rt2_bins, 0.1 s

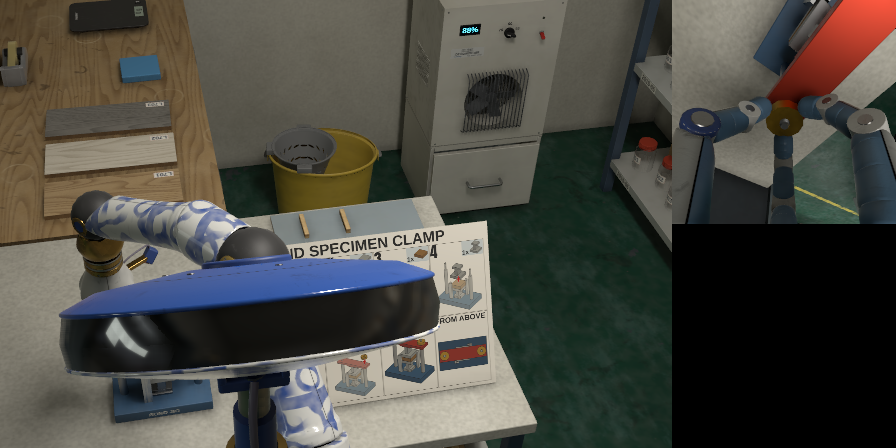R 585 84 176, 1 1 -100, -97 24 0, 28, tips 0 -20 147, 19 11 147, -21 11 147. Base. Camera -555 395 1362, 64 -42 -64, -53 -85 2

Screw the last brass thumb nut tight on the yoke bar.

0 128 128 128 128 128 128 235 128 130 127 125 126 127 131 126 126 128 128 128
